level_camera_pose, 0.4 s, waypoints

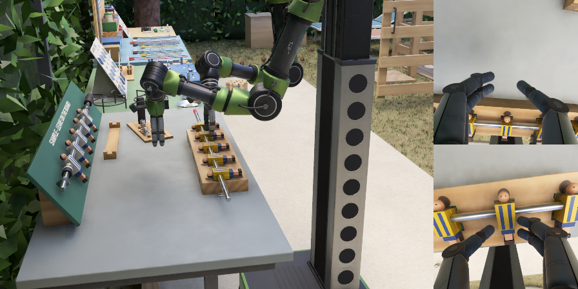R -38 613 1814, -2 100 2, -12 -2 99, 38, tips 0 -28 145, 12 27 147, -12 27 146. L -211 589 1658, 0 100 0, -14 0 99, 38, tips 0 28 145, 12 -27 147, -12 -27 146. Base. Camera 1514, -1 35 94, 100 3 0
R490653703498600502488498599038t500500500i500500500m500500500 L447647664500600500486500599038t500500500i500500500m500500500 B500500500

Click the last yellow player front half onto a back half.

R487651697501600500486500599037t500501500i500499500 Li500499501m500500501
